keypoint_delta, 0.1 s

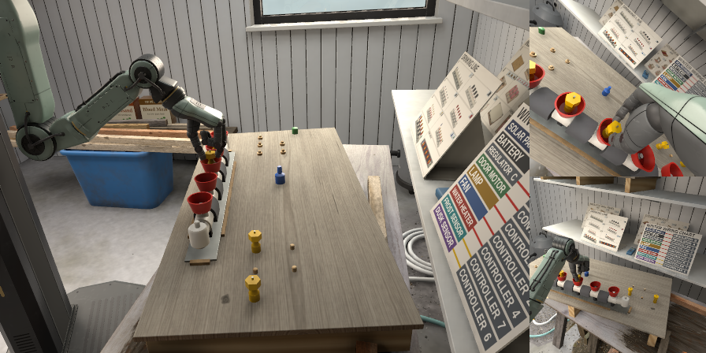R -172 413 1003, 0 100 0, 100 0 2, 10, tips 16 34 149, 23 73 150, 8 54 84, -14 50 74. Base. Camera 1264, -3 44 90, 100 7 0

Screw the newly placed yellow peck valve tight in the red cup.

R500500500509499501490499500t505500500i498501500m500500499r500500499
